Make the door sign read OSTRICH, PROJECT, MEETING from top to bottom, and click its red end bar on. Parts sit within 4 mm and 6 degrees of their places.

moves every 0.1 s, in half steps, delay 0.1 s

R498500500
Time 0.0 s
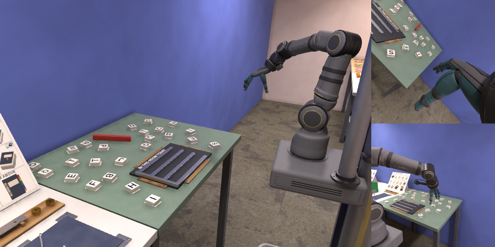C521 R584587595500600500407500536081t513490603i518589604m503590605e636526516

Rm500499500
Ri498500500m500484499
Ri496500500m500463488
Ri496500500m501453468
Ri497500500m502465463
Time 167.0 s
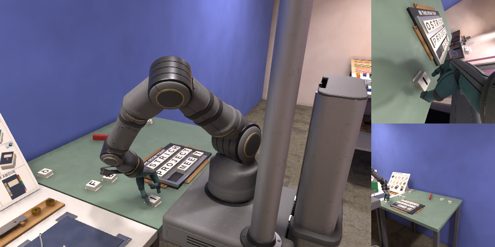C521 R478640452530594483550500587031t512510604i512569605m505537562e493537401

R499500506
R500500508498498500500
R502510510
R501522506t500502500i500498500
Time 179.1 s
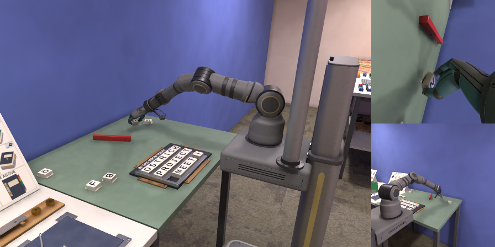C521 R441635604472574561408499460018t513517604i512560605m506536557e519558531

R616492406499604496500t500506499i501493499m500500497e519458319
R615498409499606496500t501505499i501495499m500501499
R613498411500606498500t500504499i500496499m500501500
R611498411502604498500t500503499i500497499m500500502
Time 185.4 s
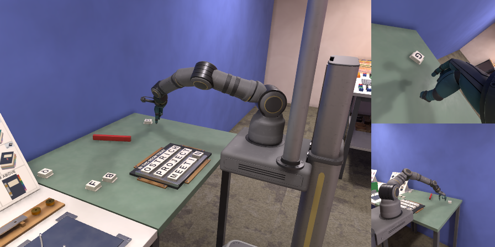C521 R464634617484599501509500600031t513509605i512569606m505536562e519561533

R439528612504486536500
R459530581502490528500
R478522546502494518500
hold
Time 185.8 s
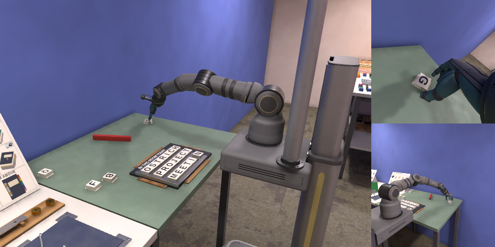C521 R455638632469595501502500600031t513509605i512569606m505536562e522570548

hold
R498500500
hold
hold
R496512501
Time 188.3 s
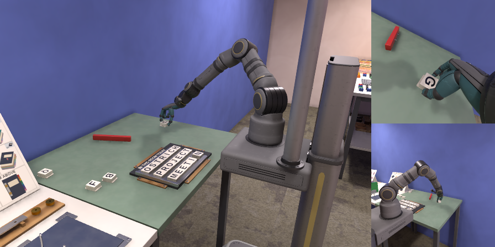C521 R481634596485594471411500546020t513516604i513560605m506537554e567541572

R591498383496394501500t501515497i501486497m500500499
R590500381496394501500t501514497
R592500381496394499500t501513497i501487497
R592500379496394499500t501511498i502489498
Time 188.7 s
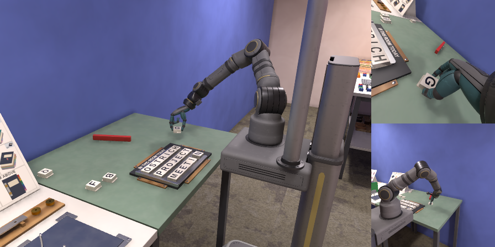C521 R497634575504595468401500487019t513517604i512560605m506537553e578541575

R592500379497396497500t501508499i502492499
R592502379498396498500t500507499i501493499
R592504379498396498500t500506499i501494499m500500501
R582510391497404497500t500505499
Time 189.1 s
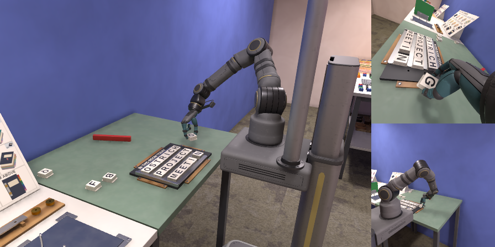C521 R511634557520595475422500438020t513516604i513561605m506537553e578540574

R565516416497426497500i501495499m500500502
R543518445497450497500i500494499
R523512472t501509499i501492498
Rt501513498i501488497
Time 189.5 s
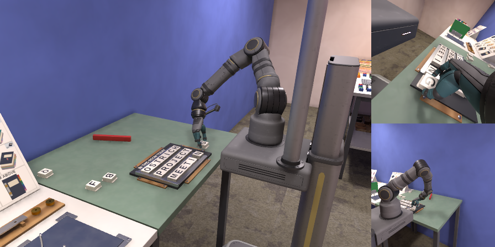C521 R522636544530594484454500411020t512516604i513561605m506537555e575540573

Rm500500499
Ri501488497m500500498
hold
R500500500500500500500t501511498i502490498
Rt501510498i502491498
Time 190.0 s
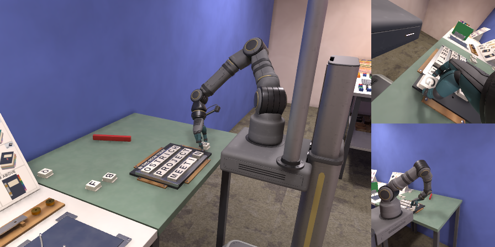C521 R523637543531594485456500410020t513516604i512560605m506537553e574540573

R498512500t501509499i501492499
R497526503500502500500t500507499i500493499
R496532501t500503500i500497500
R495528497t500499500i501500500
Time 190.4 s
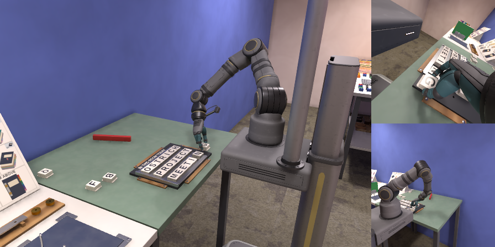C521 R522639543531594484455500411020t513516604i513561605m506537553e573542575

R496516491t500499500i500501500
R493506485t500498500i500501500
R486500474t500498500i500502500
R482498465t500496500i500504500
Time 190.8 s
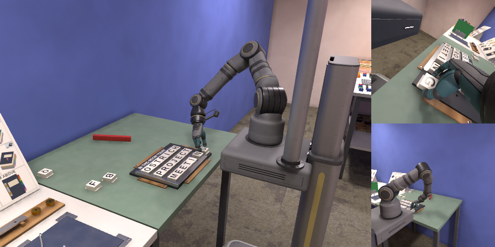C521 R522642542531594484455500411023t512515605i513562606m506537553e572544575

R483496469491500506500m500500501
R490492482480500511500t500498500m500499503
R498490498464500520500m500499505
R501488504452500525500i500501500
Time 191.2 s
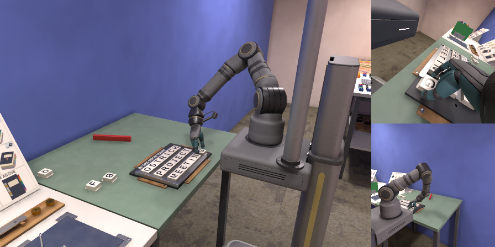C521 R519641537528594481455495411028t512511605i513566606m506537554e571545576

R496490493460500521500m500500505
R489494480476500512500m500500504
R485498471i500501500
R485500471498500500500m500500502
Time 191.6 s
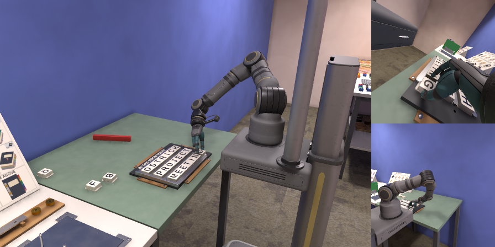C521 R518640535518590460457470415028t512511605i513566606m506536560e577555582

R489500480
hold
hold
hold
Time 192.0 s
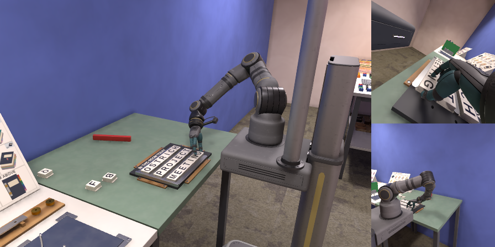C521 R516640531518590459457469415028t512511605i513567606m506536562e575556582

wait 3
R500498498
hold
hold
R498500500
hold
hold
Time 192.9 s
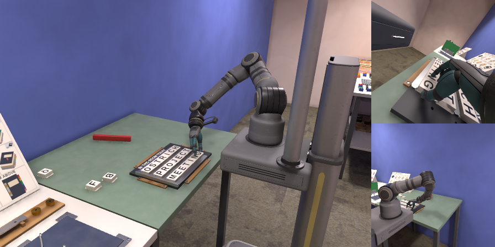C521 R516640531517590459457469415028t512511605i513567606m506536562e575556582

R500482500t500503500i500498500
R498466502500502500500t500505500i500495500
R486460518500516500500t500501500i500495500
R469468538502534498500t500505499i500496499
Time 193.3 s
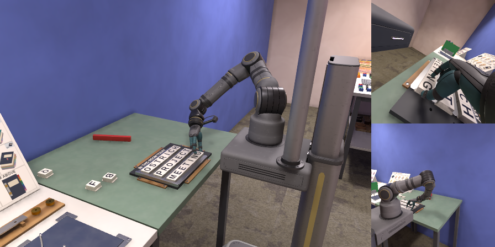C521 R516637531517590459457469415026t512512605i513565606m506536562e576555581

R445480566503562497500t501510499i501492499m500500499
R426490590503584495500t500501500i500499500m500500501
R413496606503598495500t500506499i500494499m499500500
R408500613503604493500t500499500i500503500m500500501
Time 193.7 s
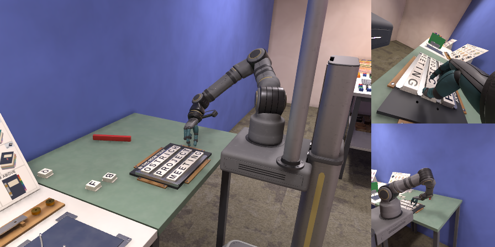C521 R506633542504590457429472436017t513518604i513559605m506536562e583551580

R406500611502606491500
R406500611502606491500t500498501i500504501
R406500611500606492500
R406500611501608494500
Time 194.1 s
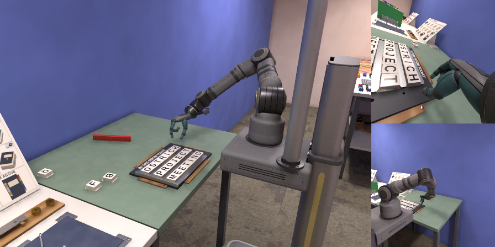C521 R492633558486591460405476481018t513518604i513561605m506536562e585551580

R406500609499608494500
R406500609499608494500e438514506
R403498608497606495500e416514500
R403498608497606495500e398520494
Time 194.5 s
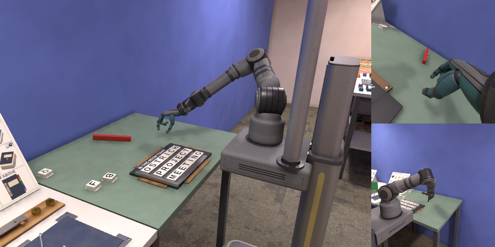C521 R473633580467591476414481547019t513518605i513562606m506536562e575552580

R401498608495606495500e382530486
R401496608495608497500e372544477
R402496604493606497500e363558465
R407494599496602499500e358574450
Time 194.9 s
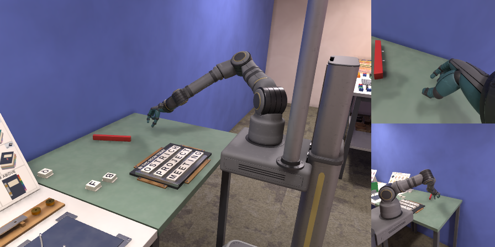C521 R458633597461592492449486585019t513518605i513562606m506536562e560556579

R423498579496584499500
R445500557498562498500
R470500531498536500500
R487500515500518500500
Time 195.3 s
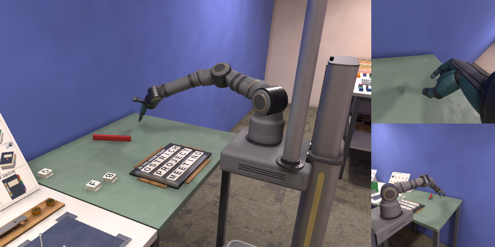C521 R444632612463592510501490599019t513518605i513562606m506536563e537570568

hold
hold
hold
hold
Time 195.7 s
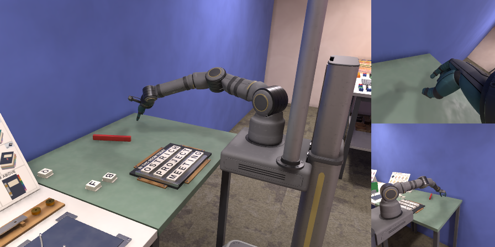C521 R443632614463592512506490599019t513518605i513562606m506536563e535571567

B500507500
B500520499
B500536498
B500549498
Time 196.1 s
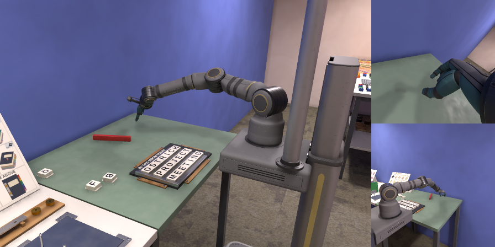C521 R440632608463592512506490599019t513518605i513562606m506536563e532571561

B500558498
B500562497
B500562497
B500556498
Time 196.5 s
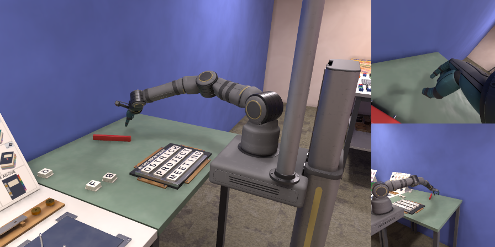C521 R431632590463592512506490599019t513518605i513562606m506536563e525571546

B500545498
B500531498
B500515499
hold
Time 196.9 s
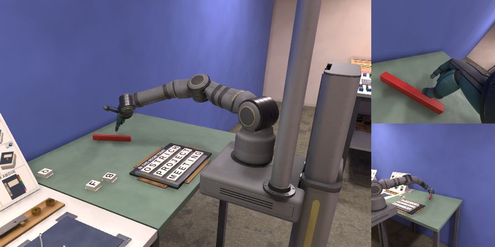C521 R424632575463592512507489599019t513518605i513562606m506536563e516571528

hold
hold
hold
hold
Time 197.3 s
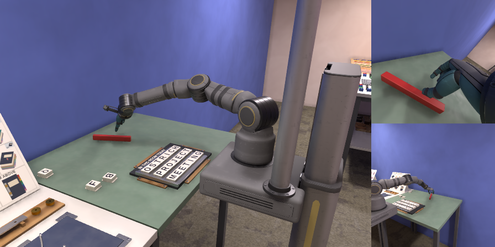C521 R424632576463592512507490599019t513518605i513562606m506536563e516571528

hold
R485520489500496500500
R471540480500494500500
R467550479
R475544487t500504500i500497500
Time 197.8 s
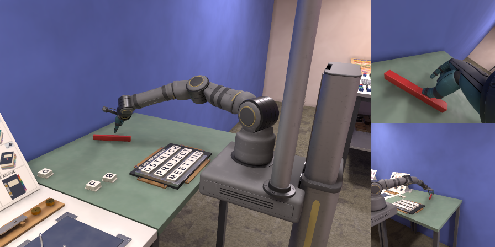C521 R422635574463592511505490599019t513518605i513562606m506536563e514573527

R485532497t500506500i500494500
R492524500t500506500
R494514501t500506500i500494500
R496508501t500501500i500498500
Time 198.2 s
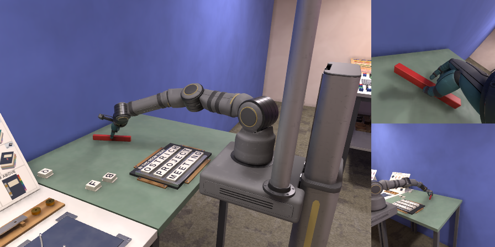C521 R419642573463592511504490599010t513523605i513556606m506536563e510580523

Rt501511497i501488497m500500499
Rt502524491i503476490m500500497
Rt503528488i505473487
R502496500t503525489i503476488m500500497
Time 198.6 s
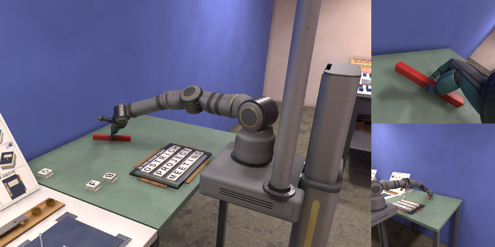C521 R418642573463592511504490599004t513527604i515551605m506536561e509581522

R502480500i500476488m500500497
R504464501498500500500t507521491i502479490
R522452497494502499500t506518493i503483493m500500497
R548450493486506501500t505514495i501487495
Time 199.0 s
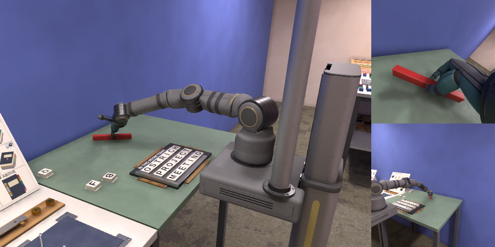C521 R418639573463592511504490599003t511528604i515551605m506536557e511577524

R586454489474510502500t504511496i499489496m500500497
R615458484464516504500t503510497i501491497
R637468480456518504500t502510497e630426569
R644480476454518504500t502512496i502489496m500501499e638442559
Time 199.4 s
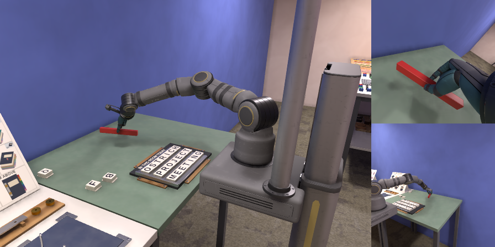C521 R432632571462592500511505599004t514527604i513551605m506536554e527563535

R646492475454518506500t501515495i502486495m500501499
R646498475455518508500t502518494i503484494
R647500477455518508500t501520493i503482493m500501499
R647500477453518511500e650484509
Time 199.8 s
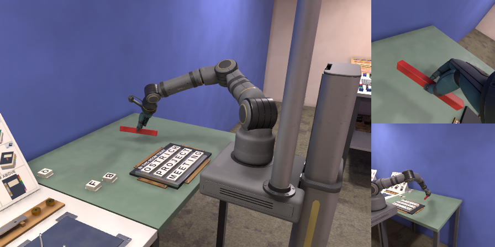C521 R453630567458589483519527594004t514527604i513551605m506537553e545557541

R646500475453518511500t501519493e651496499
R646502475454520512500t501516494i503483494e655506486
R646506475456518514500t501514495i502485495e654512472
R644512476456518516500t501512496i502487496e653524460
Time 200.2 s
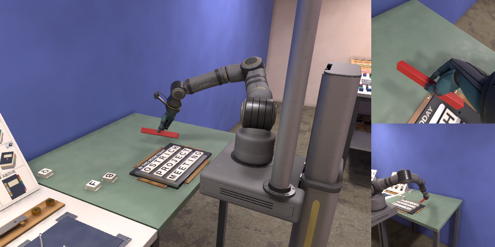C521 R478630562449579466526551582004t514528604i513552605m506538553e570555542

R644518476457518518500t501510497i502489496e650536446
R638524475459518517500t500508498i501491497e639544436
R612526479466514514500t500506498i501492497e610544441
R580524484476510512500i501493498
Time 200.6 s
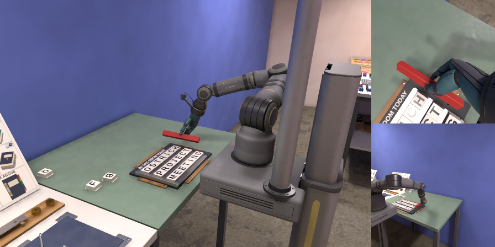C521 R505633557437562454528574561005t513527604i513552605m506538553e600562531

R543516492485506505500
Rt501511497i502490497
R504502499t501516495i502485495
Ri503484494
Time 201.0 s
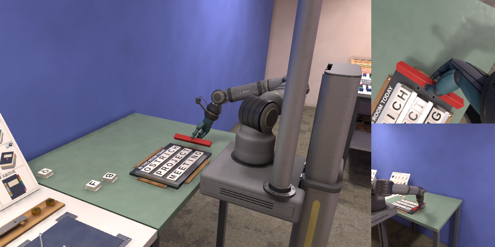C521 R513635556433556451528580554005t513527604i513552605m506538553e605565528

hold
R498502498500498500500t501513496i502486495
R495514495500496500500t501511497i501487496
R490528490500494500500i501488496
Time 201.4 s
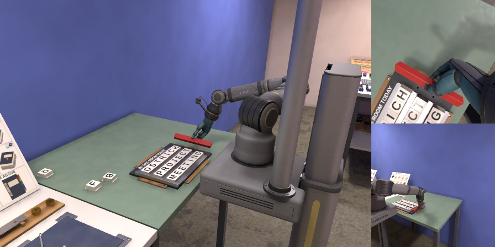C521 R513635556433556451527580554005t513527604i513552605m506538553e605565528

R490532490t501510497i502489497
R493526495t501507498i501493498
R498514498498500500500t500502499i500497499
R500508502495500503500t500499500i500501500
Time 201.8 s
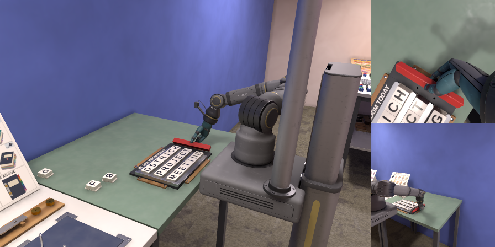C521 R511640554434556449526580554005t513527604i513552605m506538553e604567530

Rt500499500
R500502502t500499500i500502500
R500500502t500498500i500502500
Rt500494500i500506500m500500501
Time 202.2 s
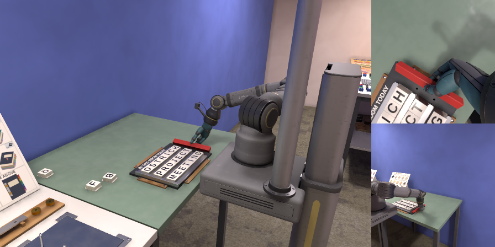C521 R512641554433553448525582552008t513525604i513554606m506538553e604568530

R501500504t500493500i500507500m500500502
Rm500498506
R501500506i500506500m500498506
R502498508i499507500m500499506
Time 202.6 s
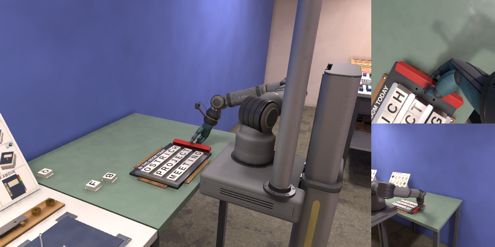C521 R512641555433553448525582552016t513519604i513557605m506537555e604568530

R505492515m499500504
R506482519502500498500t500498500i499508501
R502470516510496492500t500497500i500507501m500500502
R494462508523494483500t500498500i500501500
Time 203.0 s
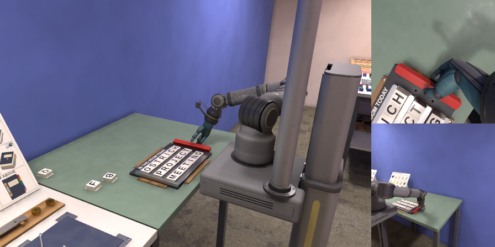C521 R513640557433554448525581552019t513518604i512564605m505536561e604568529

R476462510540488467500i500498500
R461468517553486455500i500497500
R447478520561484445500e376402534
R442486515565486442500e355416530
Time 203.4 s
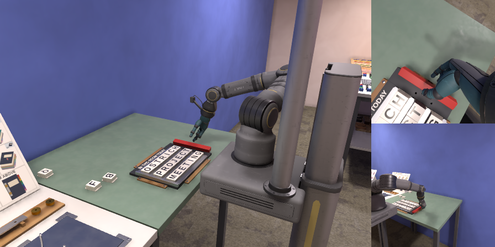C521 R511634559446572457533565568022t513516604i512564606m505536562e597556531

R446492498566490440500e341434523
R455494481566494438500e335452514
R472498465566498438500e335474506
R488502458565500440500e342496501
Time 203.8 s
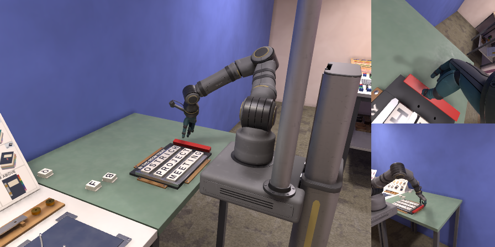C521 R502633560483598491544516588021t513516604i513563606m506536562e565543536

R501508461555500451500e370512498
R508512470539502463500
R509512484522502479500
R505506493
